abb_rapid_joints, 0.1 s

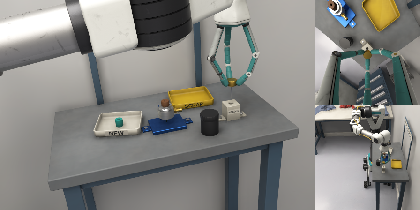R joints 100 9 -88 47 -88 96 -155, 693 9 956, 0 0 -100, 98 21 0, 22, tips 0 -17 198, 15 9 199, -16 10 199. Torso joints 287. Camera 304 -680 1294, 24 86 -45, 95 -31 -9
MoveAbsJ [100.5,9.3,-87.8,46.9,-88.5,95.8,-154.6], vmax, fine, tool0;
g_MoveTo 22.1;
Set_thumb [0.0,-16.8,198.2];
Set_index [14.6,9.0,198.6];
Set_middle [-15.8,9.6,198.6];
Set_torso [287.1];

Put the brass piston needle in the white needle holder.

MoveAbsJ [98.4,10.0,-88.4,48.6,-89.4,93.5,-153.5], vmax, fine, tool0;
g_MoveTo 7.4;
Set_thumb [0.0,-2.7,193.4];
Set_index [-4.0,-2.6,191.1];
Set_middle [3.2,-2.2,191.2];
